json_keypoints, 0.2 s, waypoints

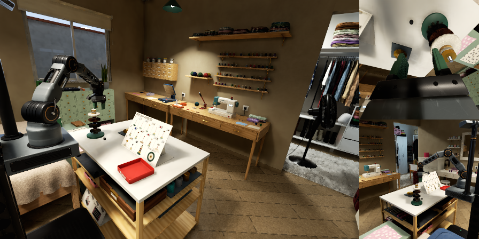R 469 307 1062, 1 0 -100, -59 81 0, 56. Base. Camera -70 -1037 1428, 72 62 -31, 67 -74 8
{"arm": {"points": [467.6, 306.3, 1182.0, 491.1, 276.0, 1062.2, 446.3, 337.3, 1061.9]}, "base": [0.0, 0.0, 0.000]}

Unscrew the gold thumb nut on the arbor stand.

{"arm": {"points": [459.6, 354.6, 1189.4, 485.2, 326.0, 1069.6, 435.2, 383.1, 1069.3]}}
